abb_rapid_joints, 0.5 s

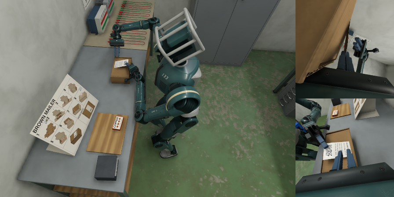R joints 74 89 -82 84 -34 82 -94, 395 -419 997, 13 80 -58, 99 -17 -1, 14. L joints 47 -10 -90 91 -19 -33 -16, 325 -334 962, 38 -92 -11, 17 -4 99, 0. Torso joints 389. Base. Camera 330 729 1965, -9 -57 -81, -99 16 0
T_ROB_R: MoveAbsJ [74.2,89.3,-82.3,84.2,-34.4,81.9,-93.6], vmax, fine, tool0;
T_ROB_R: g_MoveTo 13.7;
T_ROB_L: MoveAbsJ [47.3,-9.8,-89.8,90.8,-19.0,-32.7,-15.8], vmax, fine, tool0;
T_ROB_L: g_MoveTo 0.2;
Set_torso [389.0];
Set_base [0.0,0.0,0.0];

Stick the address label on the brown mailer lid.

T_ROB_R: MoveAbsJ [69.0,86.8,-84.7,91.3,-34.0,69.5,-95.0], vmax, fine, tool0;
T_ROB_L: MoveAbsJ [44.9,-9.5,-89.6,89.8,-22.1,-31.1,-15.3], vmax, fine, tool0;
T_ROB_L: g_MoveTo 0.0;
Set_base [-0.1,0.2,0.0];
